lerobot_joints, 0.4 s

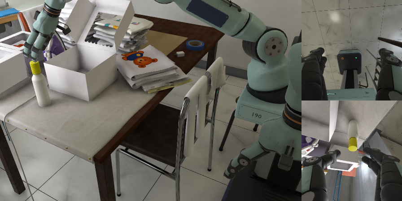R joints 50 39 -28 45 -5 59 -106, 399 -999 255, 17 -47 -87, 94 34 0, 64, tips 0 -44 177, 15 42 178, -15 42 178. L joints -38 50 -9 72 -34 82 102, 609 -77 235, 0 0 -100, 0 -100 0, 152, tips 0 92 177, 15 -91 178, -15 -91 178. Torso joints 473. Camera 1060 -113 710, -72 -41 -56, -49 87 0
{"right_j1.pos": 50.3, "right_j2.pos": 38.6, "right_j3.pos": -28.3, "right_j4.pos": 45.2, "right_j5.pos": -4.8, "right_j6.pos": 58.7, "right_j7.pos": -106.1, "right_grip.pos": 42, "right_thumb_x.pos": 0.0, "right_thumb_y.pos": -44.2, "right_thumb_z.pos": 176.9, "right_index_x.pos": 15.2, "right_index_y.pos": 42.2, "right_index_z.pos": 177.8, "right_middle_x.pos": -15.2, "right_middle_y.pos": 42.2, "right_middle_z.pos": 177.8, "left_j1.pos": -37.6, "left_j2.pos": 49.7, "left_j3.pos": -9.2, "left_j4.pos": 72.4, "left_j5.pos": -34.2, "left_j6.pos": 81.9, "left_j7.pos": 102.4, "left_grip.pos": 100, "left_thumb_x.pos": 0.0, "left_thumb_y.pos": 92.1, "left_thumb_z.pos": 176.6, "left_index_x.pos": 15.2, "left_index_y.pos": -90.6, "left_index_z.pos": 178.0, "left_middle_x.pos": -15.2, "left_middle_y.pos": -90.6, "left_middle_z.pos": 178.0, "t1.pos": 472.8}

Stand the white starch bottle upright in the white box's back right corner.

{"right_j1.pos": 52.6, "right_j2.pos": 43.4, "right_j3.pos": -27.0, "right_j4.pos": 41.6, "right_j5.pos": -3.4, "right_j6.pos": 57.1, "right_j7.pos": -105.6, "right_grip.pos": 34, "right_thumb_x.pos": 0.0, "right_thumb_y.pos": -37.6, "right_thumb_z.pos": 176.9, "right_index_x.pos": 15.2, "right_index_y.pos": 35.8, "right_index_z.pos": 177.8, "right_middle_x.pos": -15.2, "right_middle_y.pos": 35.8, "right_middle_z.pos": 177.8, "left_j1.pos": -37.7, "left_j2.pos": 49.7, "left_j3.pos": -9.2, "left_j4.pos": 72.4, "left_j5.pos": -34.2, "left_j6.pos": 81.9, "left_j7.pos": 102.4, "left_grip.pos": 100, "left_thumb_x.pos": 0.0, "left_thumb_y.pos": 92.1, "left_thumb_z.pos": 176.6, "left_index_x.pos": 15.2, "left_index_y.pos": -90.6, "left_index_z.pos": 178.0, "left_middle_x.pos": -15.2, "left_middle_y.pos": -90.6, "left_middle_z.pos": 178.0, "t1.pos": 472.8}
